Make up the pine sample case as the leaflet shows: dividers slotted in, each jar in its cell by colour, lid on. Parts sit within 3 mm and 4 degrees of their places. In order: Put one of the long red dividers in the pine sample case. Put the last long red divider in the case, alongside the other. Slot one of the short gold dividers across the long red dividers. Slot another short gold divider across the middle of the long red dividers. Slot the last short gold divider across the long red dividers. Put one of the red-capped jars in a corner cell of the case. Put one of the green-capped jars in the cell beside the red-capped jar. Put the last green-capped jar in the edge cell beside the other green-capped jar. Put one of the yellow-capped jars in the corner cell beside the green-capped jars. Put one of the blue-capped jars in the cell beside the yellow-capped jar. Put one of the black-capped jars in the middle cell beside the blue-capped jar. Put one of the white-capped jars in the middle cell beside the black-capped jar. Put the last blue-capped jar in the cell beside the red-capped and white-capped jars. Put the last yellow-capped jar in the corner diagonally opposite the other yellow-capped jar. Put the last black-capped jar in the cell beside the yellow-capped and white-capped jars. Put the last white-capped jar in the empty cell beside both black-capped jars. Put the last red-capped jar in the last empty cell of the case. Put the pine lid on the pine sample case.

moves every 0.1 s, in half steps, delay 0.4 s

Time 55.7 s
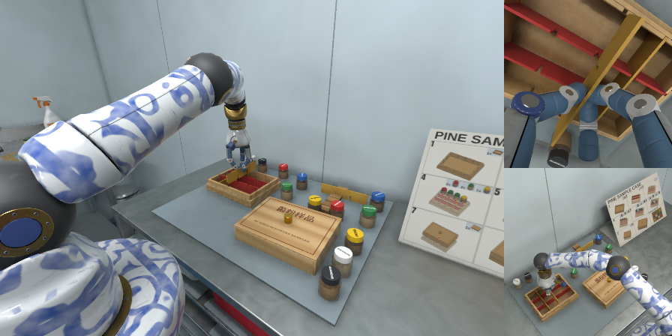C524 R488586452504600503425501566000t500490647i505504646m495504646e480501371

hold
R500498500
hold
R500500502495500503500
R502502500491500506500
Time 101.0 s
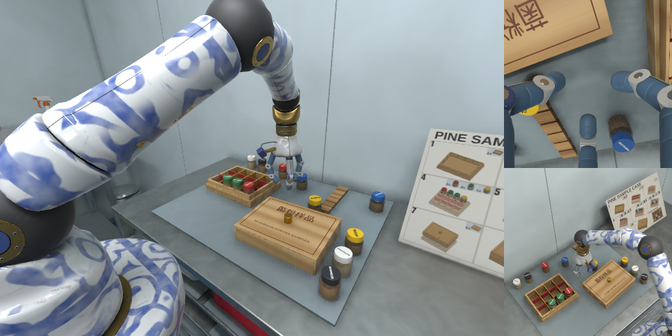C524 R529582413501600501494499600048t500468647i528516647m472516647e499488343

R516522491
R505512497
hold
hold
R498512502
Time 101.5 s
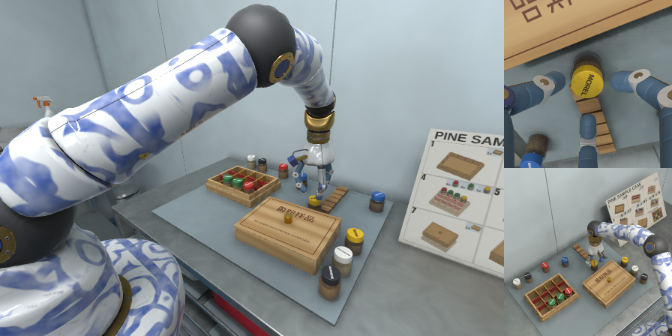C524 R544587405500600500494500600048t500468647i528516647m472516647e504494339

R497524504e508516501
R499526504
R500522500
hold
R500502500
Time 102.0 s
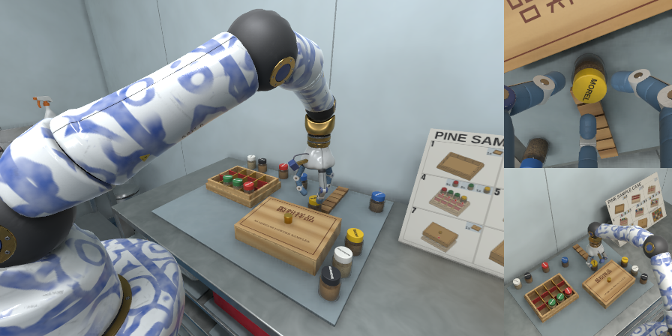C524 R544589405500600500494500600048t500468647i528516647m472516647e505495340

R500500500
hold
Rt500503500i498499500m503498500
Rt500505500i496497500m505497500
Rt500505500
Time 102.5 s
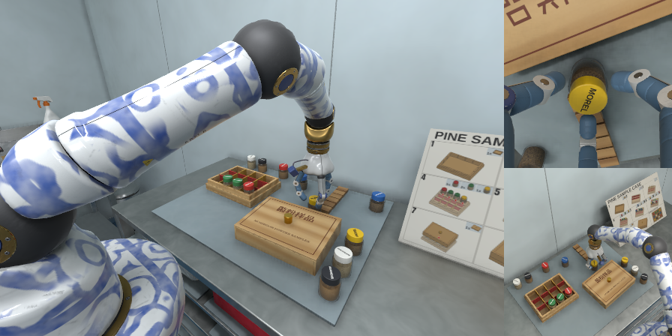C524 R544593405500600500494500600048t500468647i528516647m472516647e505497340

Rt500505500i496498500m505497500
Rt500505500i495498500m505497500
Rt500505500i495498500m505497500
Rt500505500i496497500m501499500
Rt500501500i499499500m502499499
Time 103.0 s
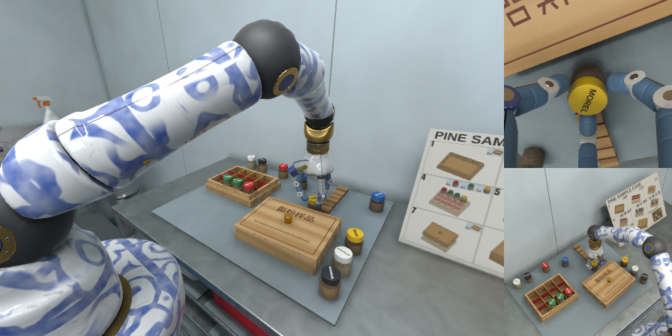C524 R544593405500600500494500600038t500474647i524514647m477513647e505497340

Rt500505498i495497498m508495497
Rt500508496i490494495m513493494
R500496500t500509496
R500482500m511493495
R498464500
R493442503
